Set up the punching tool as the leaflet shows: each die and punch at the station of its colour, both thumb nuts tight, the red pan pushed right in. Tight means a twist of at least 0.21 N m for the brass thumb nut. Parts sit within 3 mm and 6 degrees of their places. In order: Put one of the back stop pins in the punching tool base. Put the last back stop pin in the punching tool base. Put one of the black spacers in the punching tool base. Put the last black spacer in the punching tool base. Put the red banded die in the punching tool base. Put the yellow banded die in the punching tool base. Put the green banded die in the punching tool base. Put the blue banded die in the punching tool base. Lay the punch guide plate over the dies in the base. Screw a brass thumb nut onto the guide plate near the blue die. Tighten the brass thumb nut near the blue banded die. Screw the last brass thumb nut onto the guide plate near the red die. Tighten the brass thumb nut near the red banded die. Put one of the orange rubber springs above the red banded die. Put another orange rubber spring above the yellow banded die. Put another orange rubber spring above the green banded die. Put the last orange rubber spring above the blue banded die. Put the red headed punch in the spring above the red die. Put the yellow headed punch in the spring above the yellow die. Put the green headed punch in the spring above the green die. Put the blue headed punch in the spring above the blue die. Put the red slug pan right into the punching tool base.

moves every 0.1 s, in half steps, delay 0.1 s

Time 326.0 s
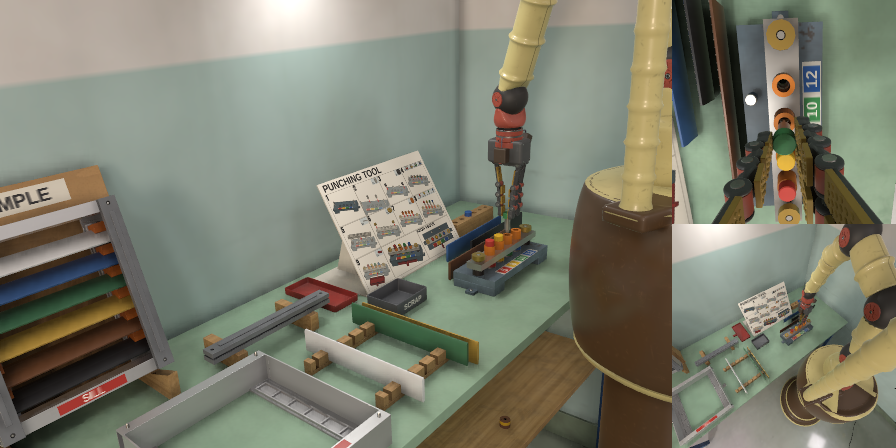C519 R598625622500600500573500432020e618462578

hold
hold
hold
R504498501
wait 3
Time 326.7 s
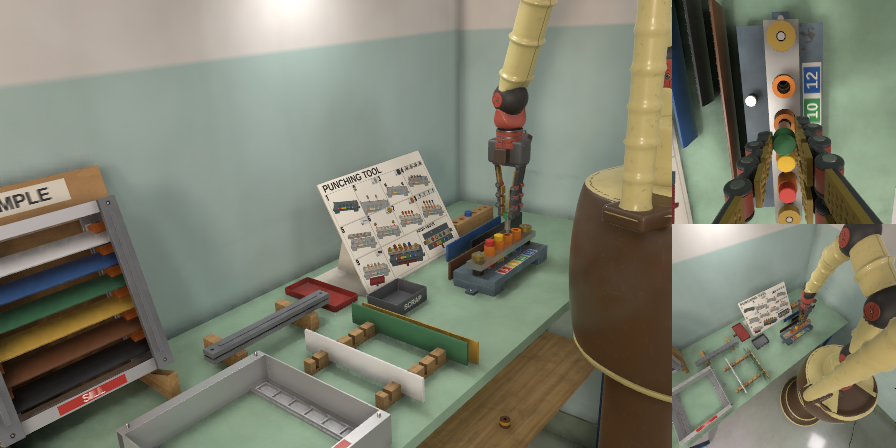C519 R598625622500600500573500432020e618462578

R501496498
hold
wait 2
R501504498
R503510497
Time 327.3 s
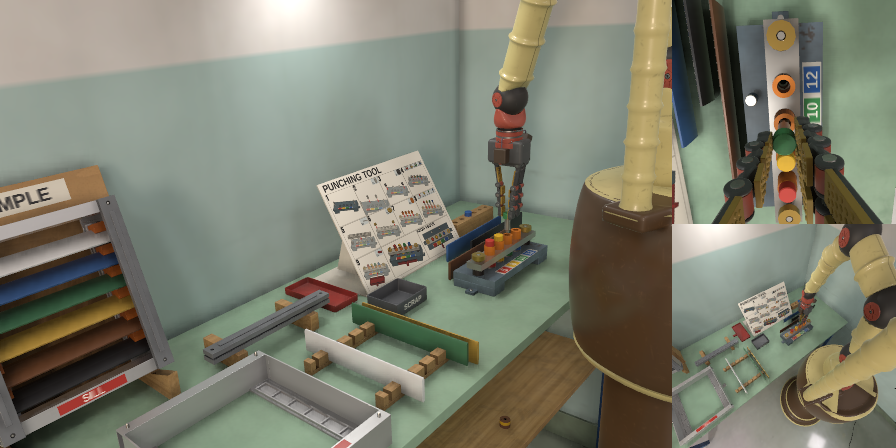C519 R598625622500600500573500432020e618462578

R503516497
R502518499
R502520499
R504518499
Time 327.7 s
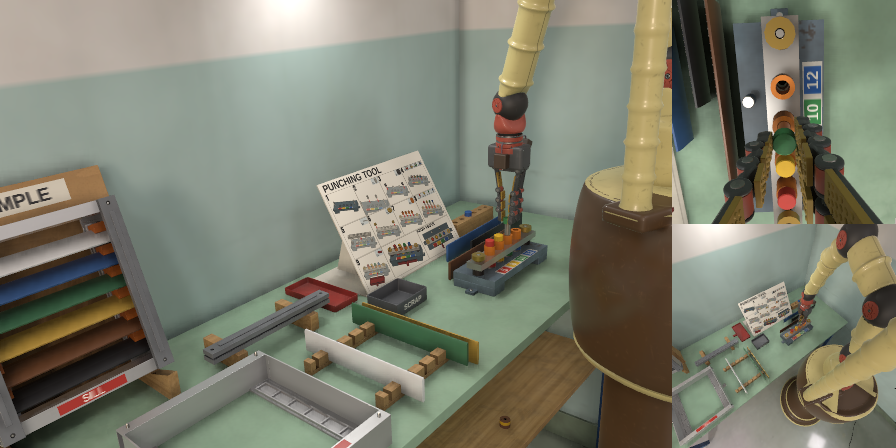C519 R598629622500600500573500432020e617465580

R503516497
R501512498
R502506499
hold
